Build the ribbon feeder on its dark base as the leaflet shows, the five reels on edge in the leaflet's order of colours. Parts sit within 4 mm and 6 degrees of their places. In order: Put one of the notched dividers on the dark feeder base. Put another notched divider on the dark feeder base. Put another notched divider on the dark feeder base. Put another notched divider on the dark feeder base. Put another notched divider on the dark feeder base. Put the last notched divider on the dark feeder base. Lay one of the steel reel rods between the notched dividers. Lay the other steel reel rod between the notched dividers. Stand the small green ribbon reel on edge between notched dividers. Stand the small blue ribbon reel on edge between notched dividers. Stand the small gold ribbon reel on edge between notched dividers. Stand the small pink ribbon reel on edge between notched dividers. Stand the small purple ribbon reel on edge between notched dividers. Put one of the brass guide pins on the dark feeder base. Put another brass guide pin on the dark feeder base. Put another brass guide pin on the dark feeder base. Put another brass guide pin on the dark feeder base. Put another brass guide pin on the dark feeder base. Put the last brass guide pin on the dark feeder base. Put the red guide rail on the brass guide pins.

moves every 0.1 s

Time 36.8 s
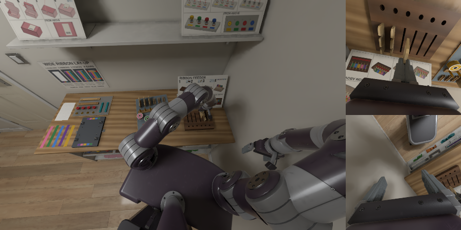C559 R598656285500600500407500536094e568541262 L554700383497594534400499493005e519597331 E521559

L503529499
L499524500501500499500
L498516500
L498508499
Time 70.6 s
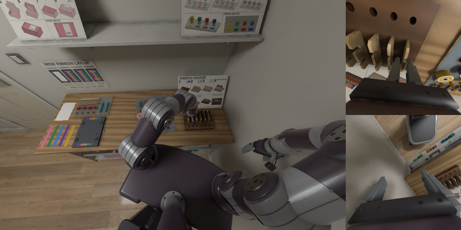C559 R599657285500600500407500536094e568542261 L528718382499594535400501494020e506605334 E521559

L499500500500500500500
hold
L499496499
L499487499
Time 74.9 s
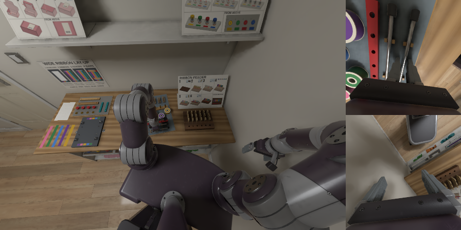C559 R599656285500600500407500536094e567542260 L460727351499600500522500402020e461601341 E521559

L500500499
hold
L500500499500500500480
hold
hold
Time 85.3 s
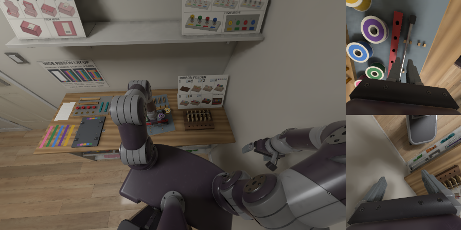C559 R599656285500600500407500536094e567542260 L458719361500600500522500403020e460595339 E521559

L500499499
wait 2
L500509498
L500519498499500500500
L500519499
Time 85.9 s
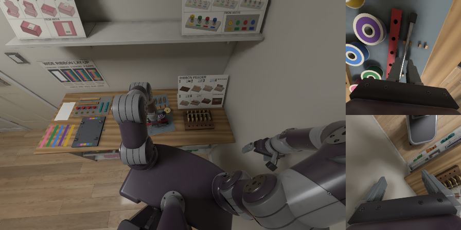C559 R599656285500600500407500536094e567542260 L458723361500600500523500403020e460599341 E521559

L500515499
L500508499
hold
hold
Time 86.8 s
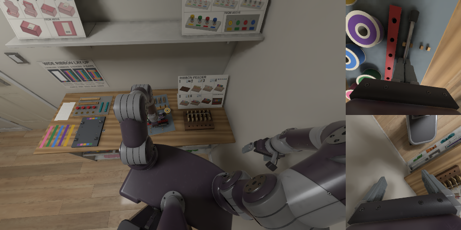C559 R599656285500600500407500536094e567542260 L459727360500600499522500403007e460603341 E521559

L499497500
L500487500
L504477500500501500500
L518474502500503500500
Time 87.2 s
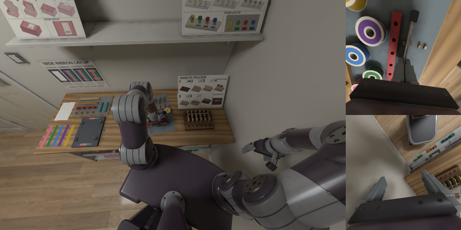C559 R599656285500600500407500536094e567542260 L460721361500600500521500402007e460598340 E521559

L533476504500505500500
L544480507500506500500
L550485508499506500500
L551488508499506499500
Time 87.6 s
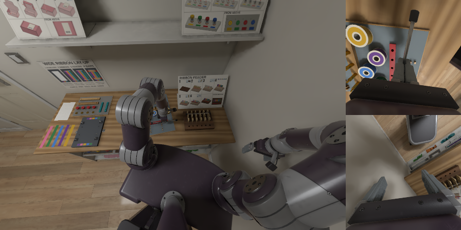C559 R599656285500600500407500536094e567542260 L477713364498600500514500401007e473591339 E521559

L551489508500505499500
L551489508500505499500
L552489509500504499500
L552490508500503499500
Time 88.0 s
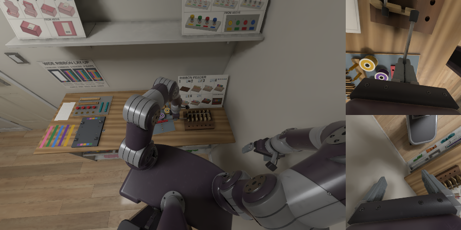C559 R599656285500600500407500536094e567542260 L500709368498600500507500400007e487591337 E521559

L552491508500503499500
L552491509
L552492509
L553492509
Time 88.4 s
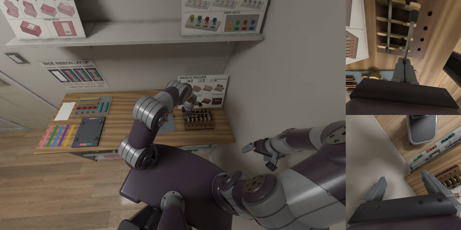C559 R599656285500600500407500536094e567542260 L526705372498600500504500400007e499594335 E521559

L552493508
L551493508501499498500
L549495508501498498500
L536504506500498499500
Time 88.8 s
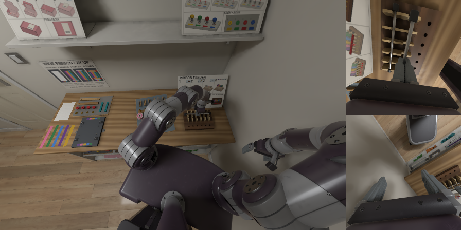C559 R599656285500600500407500536094e567542260 L545702375499600500506500400007e510602335 E521559

L520514503
L508517501
L502515500
L499508500
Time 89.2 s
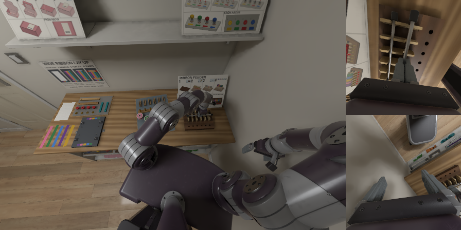C559 R599656284500600500407500536094e567542260 L551710376499600500506500400007e513611335 E521559

hold
hold
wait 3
L498499499
hold
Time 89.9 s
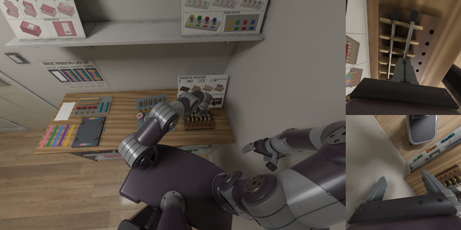C559 R599656285500600500407500536094e567542260 L550710376499600500506500400007e512612335 E521559

hold
hold
L498502500
L498506500
hold
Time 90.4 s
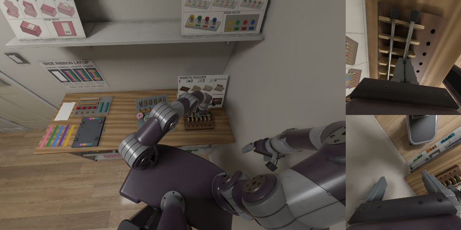C559 R599656285500600500407500536094e567542260 L550711376499600500506500400007e512613335 E521559

L499500499
hold
hold
L498502499
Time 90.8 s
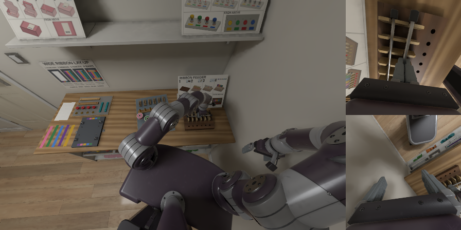C559 R599656285500600500407500536094e567542260 L550712376499600500506500400007e512613335 E521559

L498505499
L499506499
L499506499
hold
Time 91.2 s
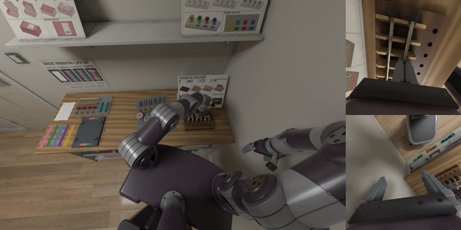C559 R599656285500600500407500536094e567542260 L550715376499600500506500400007e512616335 E521559

hold
hold
L499503499
L499507499
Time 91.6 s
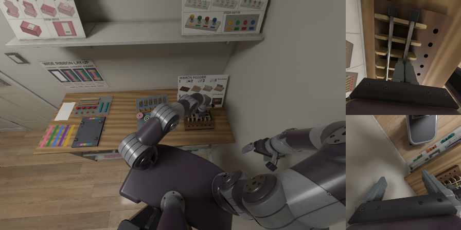C559 R599656285500600500407500536094e567542260 L550716376499600500506500400007e512617335 E521559

L499508500
L499507500
L499503499
L499500499
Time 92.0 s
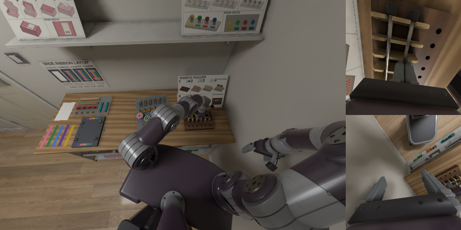C559 R599656285500600500407500536094e567542260 L550719376499600500506500400007e512620335 E521559

hold
hold
L499499499500500500513
hold
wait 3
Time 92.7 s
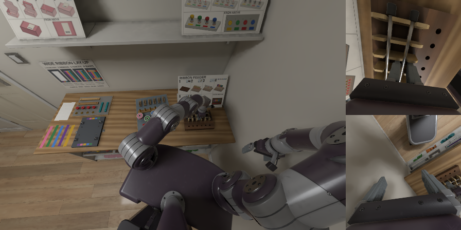C559 R599656285500600500407500536094e567542260 L550719376499600500506500400020e513620335 E521559

hold
L499495500
L499488500
L498481499
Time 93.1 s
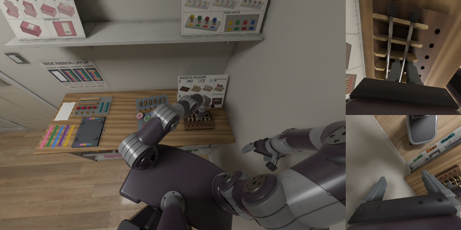C559 R599656285500600500407500536094e567542260 L550717376499600500506500400020e513618335 E521559

L498476499
L499477500
L499482499
L499488499
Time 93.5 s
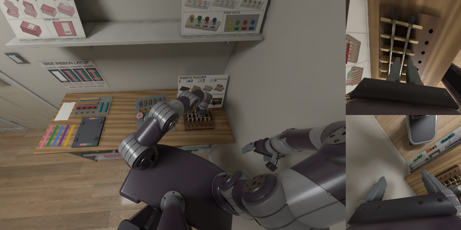C559 R599656285500600500407500536094e567542260 L550708376500600500506500400020e512609335 E521559

hold
L499498500
hold
hold
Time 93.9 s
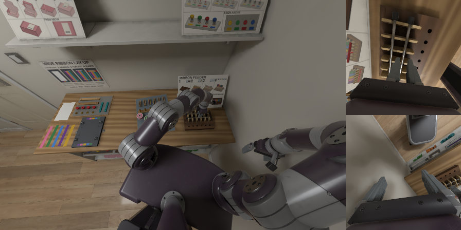C559 R599656285500600500407500536094e567542260 L550706376499600500506500400020e512608335 E521559

L498499500
L494498504501502499500
L487497510502505498500
Re500501500 L479496516503509497500e488487510
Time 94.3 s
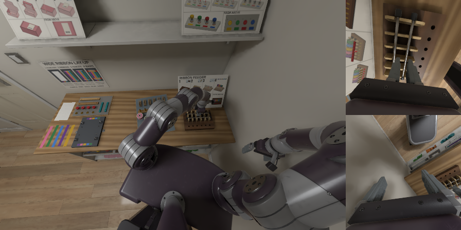C559 R598656285500600500407500536094e567542260 L547706378501600501503501400020e510607336 E521559

Re500502500 L470494523505513496500e483482513
Re500502500 L460492527507515496500e476479513
Re500502500 L450489529510518497500e470476513
Re500502500 L442487528512520499500e466473511
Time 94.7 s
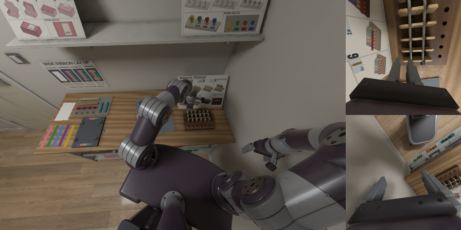C559 R599656285500600500407500536094e566543259 L528703392509599513476515404020e500598342 E521559

L433485524514522501500
L425482519515523503500
L421480512516523507500
L418479503517522511500
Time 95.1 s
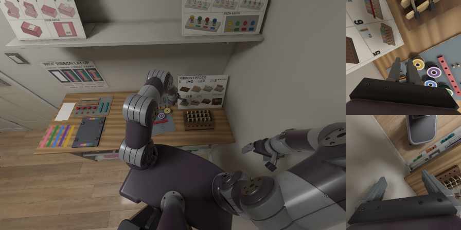C559 R599656284500600500407500536094e567543259 L499696399511595530447531421020e481585343 E521559

L418477494517522515500
L420476486516521518500
L421476480513518520500
L428477474511516521500
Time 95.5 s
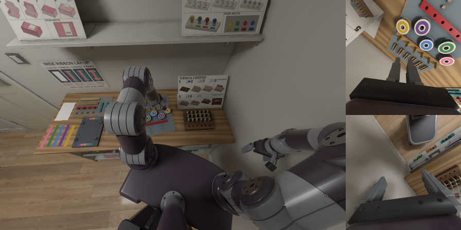C559 R599656285500600500407500536094e567543260 L462685393500586552416528453020e464574333 E521559

L441480471509514521500
L452481471507511521500
L462484474504508519500
L472488478502505515500
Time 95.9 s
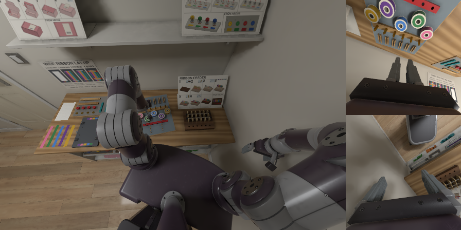C559 R599656285500600500407500536094e567543260 L442677381486578561405506471020e455567324 E521559

L482491485501503510500
L491495492501502505500
L497498497
hold
hold
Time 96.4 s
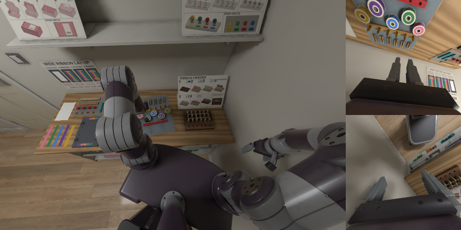C559 R599656285500600500407500536094e567543260 L439675378483576562404500473020e453565321 E521559

hold
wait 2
L501500499
hold
hold
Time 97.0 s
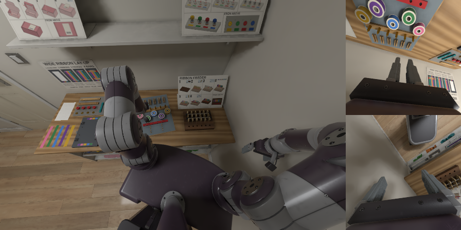C559 R599656285500600500407500536094e567543260 L439676378483576562404500473020e453566321 E521559

L500509499500500501540
L500521499500500501540
L500533500500500500540
L499541499500500500513
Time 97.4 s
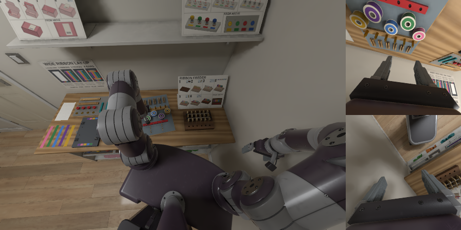C559 R599656285500600500407500536094e567543260 L439684378482576562404499473060e453573327 E521559

L499546498
L500547498
L500545498
L500540497
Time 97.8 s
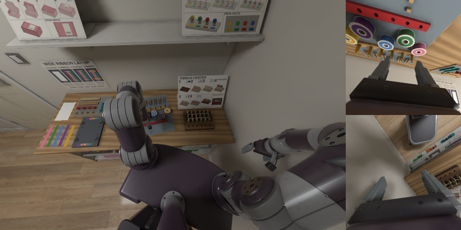C559 R599656285500600500407500536094e567543260 L439708378482576562404499473066e451593335 E521559

L500531497
L500521498
L500509499
hold
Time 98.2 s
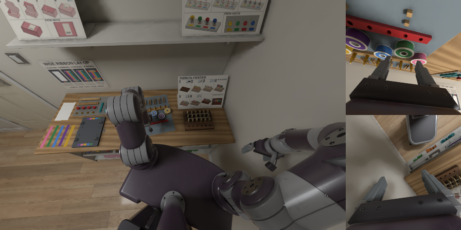C559 R599656285500600500407500536094e567543260 L439715378482576562404499473066e450603337 E521559

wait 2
L500500499
L501504499
L501510499
L501514499
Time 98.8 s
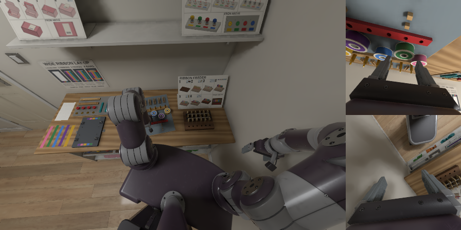C559 R599656285500600500407500536094e567543260 L439718378482576562404499473066e451605337 E521559

L501517499
L501516499500500499500
L500512499
L500506498
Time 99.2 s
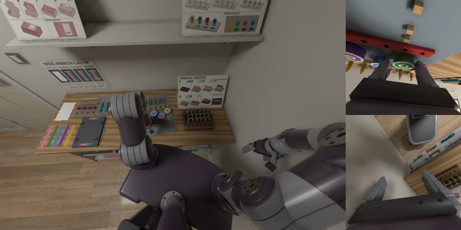C559 R599656285500600500407500536094e567543260 L439725378483577562404500473066e450612338 E521559

hold
L500500499
hold
hold
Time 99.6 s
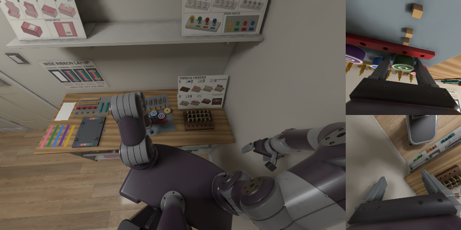C559 R599656285500600500407500536094e567543260 L439726378483576562404500473066e450613338 E521559

L500499499501500500460
L500499499501500500460
L500499499500500500460
L500499499500500500490
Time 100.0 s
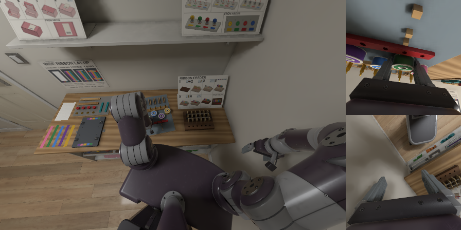C559 R599656285500600500407500536094e567543260 L439726378483576562404500473054e450613338 E521559

L500493499500500500490
L501482499500501501490
L508475501501507504500
L520476502503517507500
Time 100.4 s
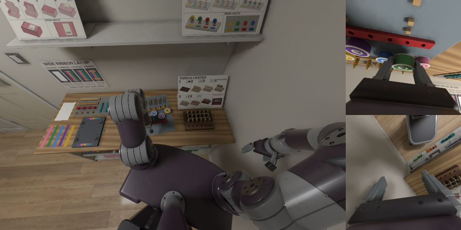C559 R599656285500600500407500536094e567543260 L442718378485575565402496481054e451607337 E521559

L528481503504524510500
L531487504504526511500
L532491504504528512500
L533493503504528512500
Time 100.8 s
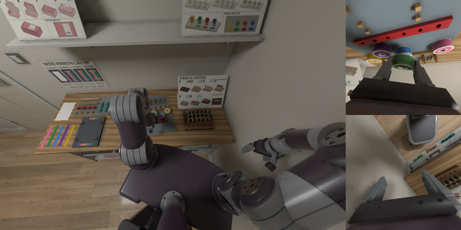C559 R599656285500600500407500536094e567543260 L456713380499570572404478520054e456603336 E521559

L533493502505528512500
L532493502505528512500
L533493502506528512500
L533492503507528512500
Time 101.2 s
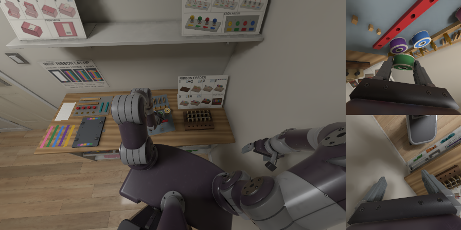C559 R599656285500600500407500536094e567543260 L470710381517565574426459553054e460603336 E521559

L532492502507527512500
L532493501508527513500
L532494501509527513500
L533494501509527513500
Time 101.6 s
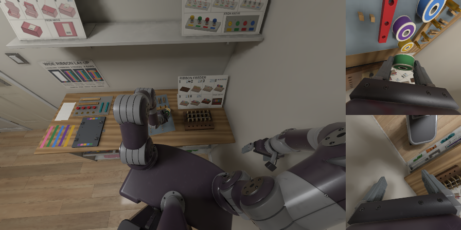C559 R599656285500600500407500536094e567543260 L484707382533562571462440570054e464603336 E521559

L532494501510527513500
L531493501511526512500
L531494500511526512500
L531494500512526512500
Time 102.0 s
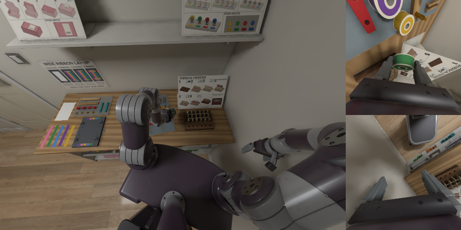C559 R599656285500600500407500536094e567543260 L496705382547559566498426567054e468603336 E521559

L531494500512525512500
L531494500513525512500
L530495499513525511500
L531495499514526511500
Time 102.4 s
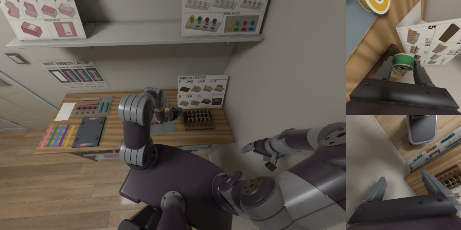C559 R599656285500600500407500536094e566543260 L512703382561557555538418542054e473603336 E521559

L530495500515525511500
L529495499515525511500
L529495499515524510500
L529495500516524510500
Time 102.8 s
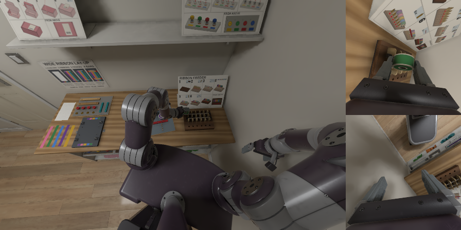C559 R599656285500600500407500536094e567543260 L525701383570556544561421504054e477603336 E521559

L529495499516524510500
L529495499517524509500
L528496499517524508500
L528496499517524508500
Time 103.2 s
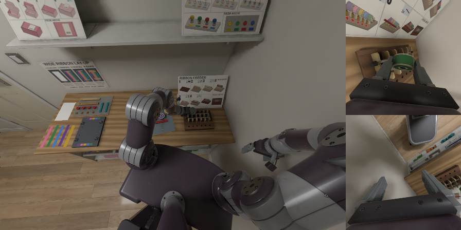C559 R599656285500600500407500536094e566543260 L536700383575557533566432466054e482604337 E521559

L528496499517523508500
L528496499518524508500
L527496499518524507500
L527496499518523506500
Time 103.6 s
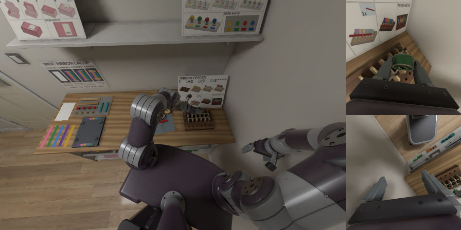C559 R599656285500600500407500536094e566543259 L550699382578559519550458425054e488606338 E521559

L527497499518522506500
L526497499518523506500
L526497500518523506500
L526497500519523506500
